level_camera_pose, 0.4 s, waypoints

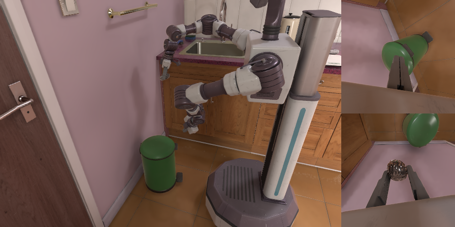R -71 547 1368, -24 97 4, -14 1 -99, 41. L 49 847 1144, -38 80 46, 28 58 -77, 0. Camera 1340, -2 52 85, 100 5 0
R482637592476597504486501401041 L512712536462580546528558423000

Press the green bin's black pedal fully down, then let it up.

R482664592475597504486501401033 L512738536
